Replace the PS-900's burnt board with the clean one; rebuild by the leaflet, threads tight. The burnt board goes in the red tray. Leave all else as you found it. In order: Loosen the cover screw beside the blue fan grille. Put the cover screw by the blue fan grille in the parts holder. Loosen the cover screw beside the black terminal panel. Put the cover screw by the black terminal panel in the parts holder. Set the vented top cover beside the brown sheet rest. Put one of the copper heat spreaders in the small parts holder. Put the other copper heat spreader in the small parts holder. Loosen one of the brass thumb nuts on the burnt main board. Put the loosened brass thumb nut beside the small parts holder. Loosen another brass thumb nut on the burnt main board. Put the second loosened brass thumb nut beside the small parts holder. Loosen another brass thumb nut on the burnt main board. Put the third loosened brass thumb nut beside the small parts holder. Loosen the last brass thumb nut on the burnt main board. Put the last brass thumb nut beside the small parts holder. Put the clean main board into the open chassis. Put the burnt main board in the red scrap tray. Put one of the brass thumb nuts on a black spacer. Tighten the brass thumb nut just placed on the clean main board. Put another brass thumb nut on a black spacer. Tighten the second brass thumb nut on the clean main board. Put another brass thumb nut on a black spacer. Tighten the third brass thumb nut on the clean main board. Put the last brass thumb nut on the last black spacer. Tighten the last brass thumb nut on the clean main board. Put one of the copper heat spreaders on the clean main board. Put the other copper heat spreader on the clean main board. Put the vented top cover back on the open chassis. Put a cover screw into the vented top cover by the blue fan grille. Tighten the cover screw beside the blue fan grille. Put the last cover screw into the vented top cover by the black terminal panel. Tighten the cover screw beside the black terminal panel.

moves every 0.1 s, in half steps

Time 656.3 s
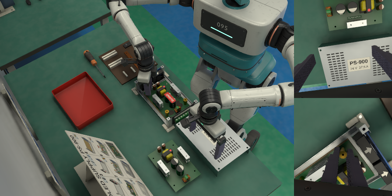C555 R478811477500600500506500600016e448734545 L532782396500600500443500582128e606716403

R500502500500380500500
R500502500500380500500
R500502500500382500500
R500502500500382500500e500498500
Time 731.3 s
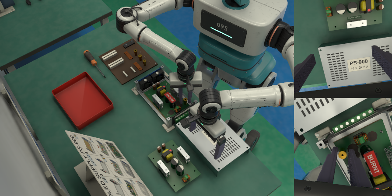C555 R518811463500600500401500512024e461733511 L532782396500600500443500582128e606716404

R500500500500618500500
R500498500500618500500
R500500500500620500500
R500500500500620500500e502492499
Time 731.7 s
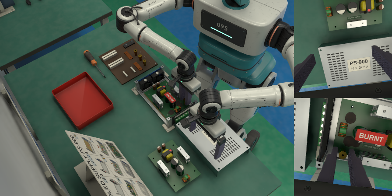C555 R518811463500600500438500579024e462732510 L532782396500600500443500582128e606716404

R500500500500620500500
R500500500500618500500
R500500500499618498500
R500500500500620500500e502492499
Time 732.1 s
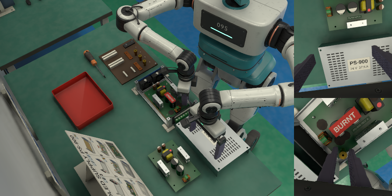C555 R518811463500600500523500597024e462731511 L532782396500600500443500582128e606716404

R500500500500620500500
R502500499500618500500
R500500500500618500500
R500500500500620500500
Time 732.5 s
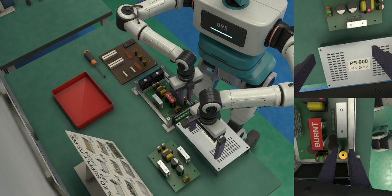C555 R518811463500600500595500532024e462730510 L532782396500600500443500582128e606716404

R500500500500620500500e499488503
R500500500500618500500
R500500500500618500500
R500500500500620500500
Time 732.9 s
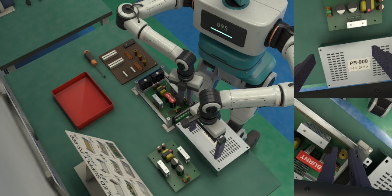C555 R518811463500600500590500456024e462728510 L532782396500600500443500582128e606716404

R500500500500620500500
R500500500500618500500
R500500500500618500500e505486497
R500500500500620500500
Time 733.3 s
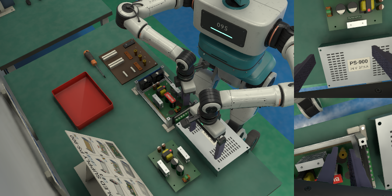C555 R518811463500600500510500400024e463727510 L532782396500600500443500582128e606716404

R500500500500612500476
R501500502500570500500
hold
R500500500
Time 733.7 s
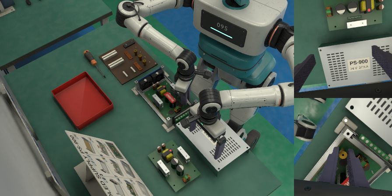C555 R519811463500600499458499409020e463726510 L532782396500600500443500582128e606716404

R500500500502500499500
hold
hold
hold
hold
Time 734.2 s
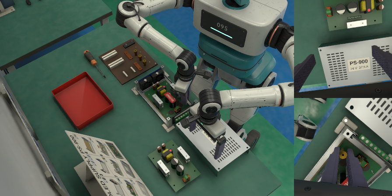C555 R519811463500600500457500410016e463726510 L532782396500600500443500582128e606716404

R500500500500450500500
R500500500500400500500
R500500500500382500500
R500500500500382500500
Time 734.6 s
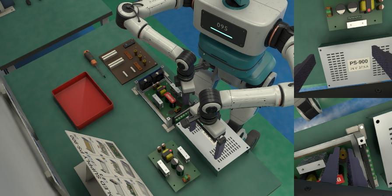C555 R519811463500600500515500401016e462727510 L532782396500600500443500582128e606716404

R500500500498382501500e500500500
R500500500498380501500
R500500500500380500500
R500500500500382500500
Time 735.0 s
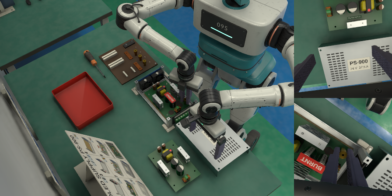C555 R519811463500600500592500460016e462728510 L532782396500600500443500582128e606716403

R500500500500382500500
R500500500500380500500
R500500500500380500500
R500500500500380500500e500500500
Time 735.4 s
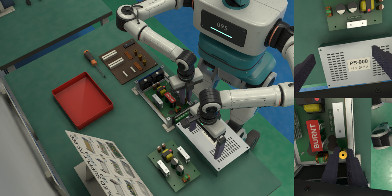C555 R519811463500600500593500537016e462731510 L532782396500600500443500582128e606716404

R500500500500380500500
R500500500498382501500
R498500501500382500500
R500500500500380500500
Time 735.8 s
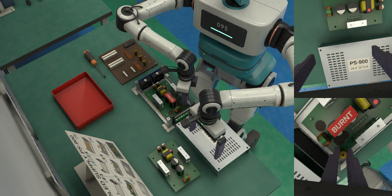C555 R519811463500600500529500596016e462731510 L532782396500600500443500582128e606716404

R500500500500380500500
R500498500500380500500e500498500
R497498499500382500500
R500500500500382500500
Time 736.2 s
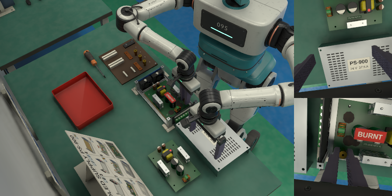C555 R519811463500600500434500575016e461732511 L532782396500600500443500582128e606716403

R500500500500380500500
R500500500498380501500
R500500500498382501500
R500498500501390502500e503496496
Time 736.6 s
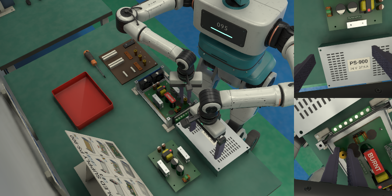C555 R519811463500600499400500496016e461734511 L532782396500600500443500582128e606716403

R500496500501430502500
R500494500500474500500
hold
R500498500
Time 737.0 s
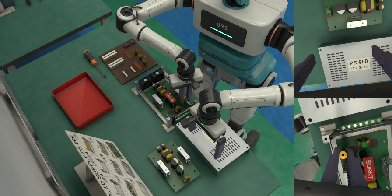C555 R518810463500600500403500475016e461733511 L532782396500600500443500582128e606716403

hold
hold
R500488500
R500474500500502500500
R498452501500506500500
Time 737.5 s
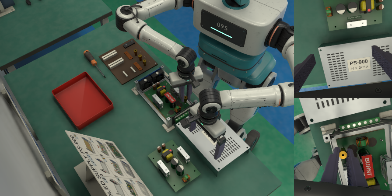C555 R518806463500600500403500477016e461731511 L532782396500600500443500582128e606716403

R496436506500512500500
R479438529500520500500
R457452553500526500500
R441472570502530499500
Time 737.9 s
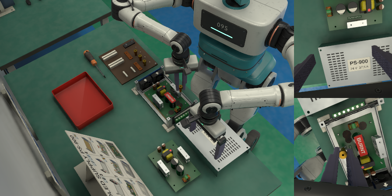C555 R512794470500600499400500493016e457725519 L532782396500600500443500582128e606716403

R437492579502530499500e463496599
R434500582503530501500e467500608
R435500584503530501500e474506614
R435500584503530501500e482512619
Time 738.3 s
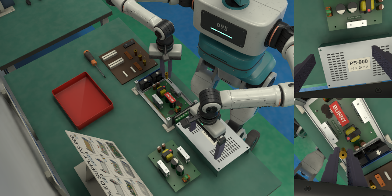C555 R497794488500600499401500516016e450725543 L532782396500600500443500582128e606716404

R435502584503530501500e491518623
R438502585503530501500e503516626
R439502587503530501500
R439504589501530502500
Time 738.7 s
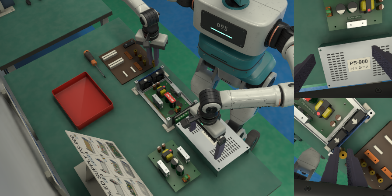C555 R483794507500600499407501538016e450730571 L532782396500600500443500582128e606716404

R441508588500530500500
R443514587502530499500
R444518589503530501500
R444518589503530501500
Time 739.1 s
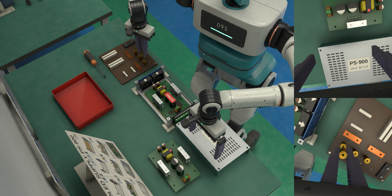C555 R472797523501600499417501556016e460738598 L532782396500600500443500582128e606716404

R445518590503530501500
R447518590501530502500
R449520586501530502500e574526563
R457530575503526501500e561522545
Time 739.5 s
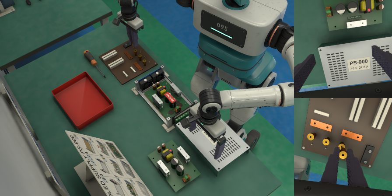C555 R459802544501600499433501575016e477744616 L532782396500600500443500582128e606716404

R466542557503524501500e547516532
R480550532501518502500
R492550511501512502500
R498538501
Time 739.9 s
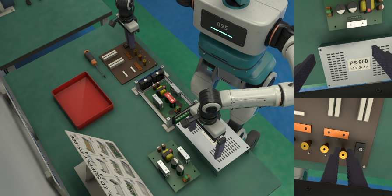C555 R456812550500600500443500582016e484746620 L532782396500600500443500582128e606715403

R500524500500502500500
R500512500
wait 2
R500504500500500500512
hold
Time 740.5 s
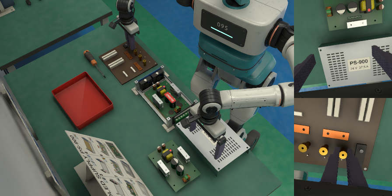C555 R456814550500600500443500582016e484745620 L532782396500600500443500582128e606715403

hold
hold
hold
hold
R500496500 L497498499500498500500
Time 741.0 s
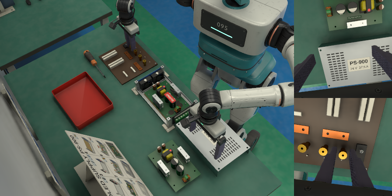C555 R456814550500600500443500582028e484745620 L532782396500600500443500582128e606715403

R500484500 L483486497500490500500
R501468497 L467478497500476500500
R505452488500504500500 L453502495500442500500
R513442473500512500540 L442536491500408500500
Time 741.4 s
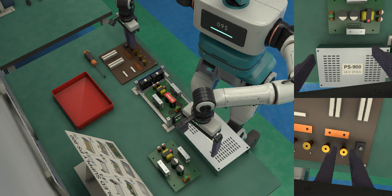C555 R456809550500600500444500583028e483745620 L527779395500600500432500573128e600715405

R529456443500530500540 L438556489500394500500
R543474416502548499540 L437556491500392500500
R549484401501554497540 L439554490498392501500
R551488401499556498540 L439552490498396501500e438522529
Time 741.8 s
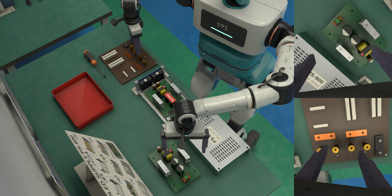C555 R463801536499600501467499594069e468740608 L513790393501600501400501502128e584720409

R551492401497556499540 L449546492498410501500
R551494401497556499530 L459534494498430501500
R552496400499556498500e439468379 L478520496499460503500
R550498399499556498500e452462374
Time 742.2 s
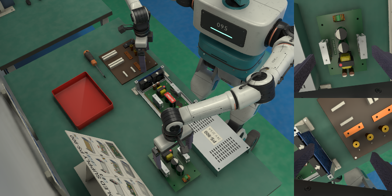C555 R475799515500600500509500600128e453734583 L503799391501600501417501445128e574725414

R550498399497556499500e466470374
R550500399497556499500e478478372
R550500399497556499500e490482373
R549500401497554499500e502482380
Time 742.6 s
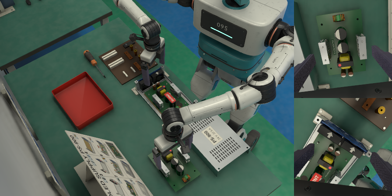C555 R487799491500600501553499585128e448728554 L503799391500600500418500443128e575725413

R545500408497550499500e510486394 L500500500
R540500419497544499500e517488409
R532500435497536499500
R524500450497528499500
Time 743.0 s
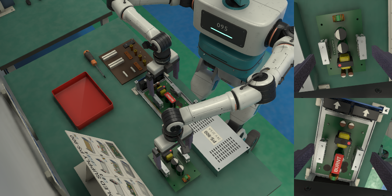C555 R496799474500600501578500562128e452726533 L503799391500600500418500443128e575725413

R514500470497516499500
hold
hold
hold
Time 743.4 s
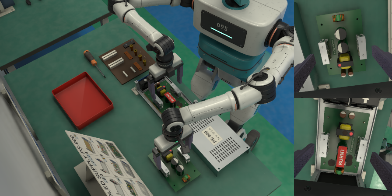C555 R498798470500600500582500557128e453725530 L503799391500600500418500443128e575725413

R497522499 L500522500
R497542499 L498540501
R498548501e500514491 L500548500
R500542500e499510494 L500542500
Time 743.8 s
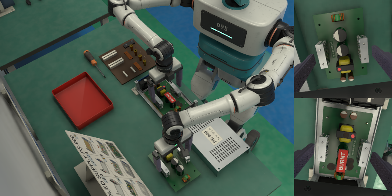C555 R498804470500600500582500557128e452728529 L503805391500600500418500443128e574728413

R500534500e501516493 L500534500
R500528500 L500528500
R500514500 L500514500
hold
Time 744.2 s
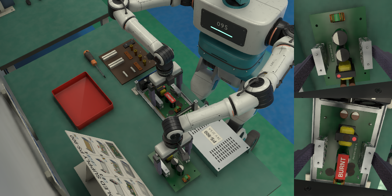C555 R498811470500600500582500557128e452731528 L503812391500600500418500443128e574730413

R500500500
R500500500500500500460 L500500500500500500460
R500500500500500500460 L500500500500500500460
R500500500500500500460 L500500500500500500460
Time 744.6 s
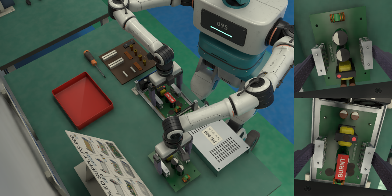C555 R498812470500600500582500557128e452731529 L503812391500600500418500443117e574730413

L500498500500500500460
R500500500500500500460 L500498500500500500490
R500500500500500500490 L500498500500500500490
R500498500500500500490 L500498500500500500490
R500492500500500500490 L499492498
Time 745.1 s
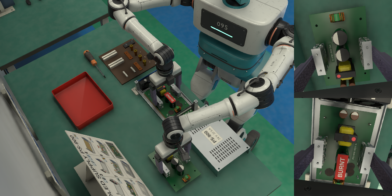C555 R498811470500600500582500557116e452731529 L503812391500600500418500443116e574730413

R500486500 L499484498
R499478498 L498476501
R500474500 L499474503
R500478500 L501478502
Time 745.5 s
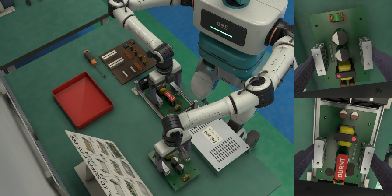C555 R498808470500600500582500557116e452730529 L503808391500600500418500443116e574729413

hold
hold
hold
R500478500 L500490500
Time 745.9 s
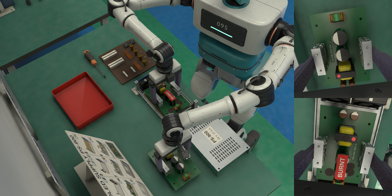C555 R498807470500600500582500557116e452729529 L503808391500600500418500443116e574728413

R500456500 L500484500
R500440500 L500478500
R496440502 L501474502
R477450503 L500470500
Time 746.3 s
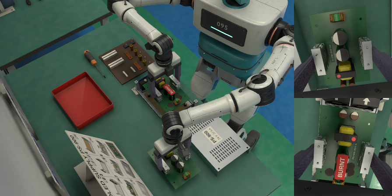C555 R497795470500600500582500557116e453724530 L503803391500600500418500443116e574727413

R453466504 L500466500
R427482506 L498464501
R407494507501498502500 L501464506
R399500508e490508543 L500466527
